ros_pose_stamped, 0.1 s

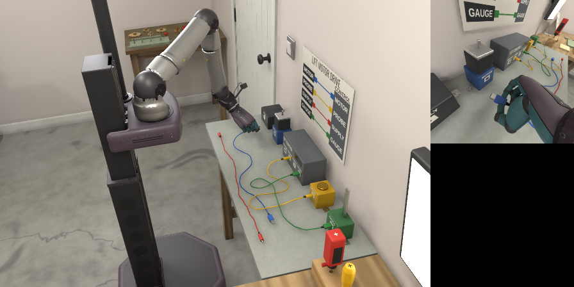R 492 206 56, 39 14 -91, 34 -94 0, 5, tips 19 33 106, 18 60 108, 6 46 62, -10 43 56, -22 42 50. Base. Camera 83 -1287 1044, 12 82 -56, 98 -19 -7
pose: {position: {x: 0.4922, y: 0.2059, z: 0.0558}, orientation: {x: -0.963, y: -0.169, z: -0.208, w: 0.038}}
gripper: {position: 0.0047}
thumb: {thumb_x: 0.0188, thumb_y: 0.0330, thumb_z: 0.1061}
index: {index_x: 0.0183, index_y: 0.0597, index_z: 0.1077}
middle: {middle_x: 0.0065, middle_y: 0.0456, middle_z: 0.0619}
ring: {ring_x: -0.0101, ring_y: 0.0432, ring_z: 0.0557}
little: {little_x: -0.0221, little_y: 0.0423, little_z: 0.0504}
base: {forward: 0.0000, left: 0.0000, turn_left: 0.000}

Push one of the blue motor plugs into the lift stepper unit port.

pose: {position: {x: 0.5152, y: 0.1791, z: 0.0440}, orientation: {x: -0.976, y: -0.065, z: -0.209, w: 0.015}}
gripper: {position: 0.0000}
thumb: {thumb_x: 0.0188, thumb_y: 0.0390, thumb_z: 0.1021}
index: {index_x: 0.0200, index_y: 0.0509, index_z: 0.1027}
middle: {middle_x: 0.0065, middle_y: 0.0456, middle_z: 0.0618}
ring: {ring_x: -0.0102, ring_y: 0.0433, ring_z: 0.0556}
little: {little_x: -0.0216, little_y: 0.0419, little_z: 0.0508}
base: {forward: 0.0001, left: 0.0000, turn_left: 0.000}
